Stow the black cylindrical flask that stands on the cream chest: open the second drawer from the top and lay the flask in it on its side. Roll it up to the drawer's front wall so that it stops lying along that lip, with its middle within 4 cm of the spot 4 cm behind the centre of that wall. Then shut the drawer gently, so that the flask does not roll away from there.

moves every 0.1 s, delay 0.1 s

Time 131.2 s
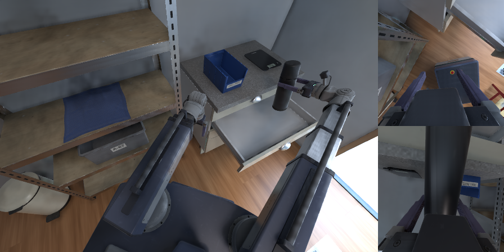C556 R624634409443534574421500439073e643612344 L509675359500600499591500458080e499612336

R495534481486489488500
R494531484487488488500
R495529487489487488500
R496526490490486487500
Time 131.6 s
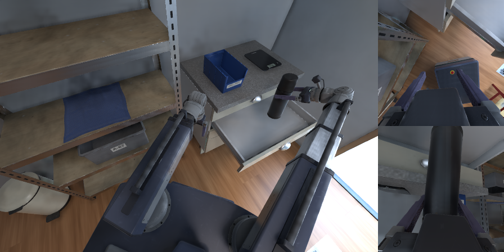C556 R622647402439555557432500427073e643612348 L509675359500600499591500458080e499612336

R497524492491485487500
R498523493491485487500
R500521494492485488500
R501518495493485488500
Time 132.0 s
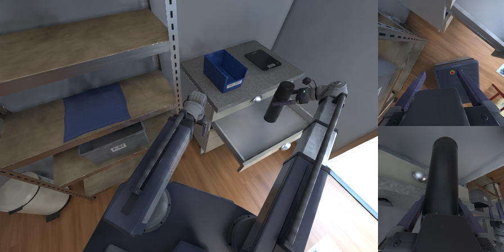C556 R622657400440571538448501415073e643612357 L509675359500600499591500458080e499612336

R502517495494484488500
R503516495494484488500
R504515494494485487500
R505515491494485486500
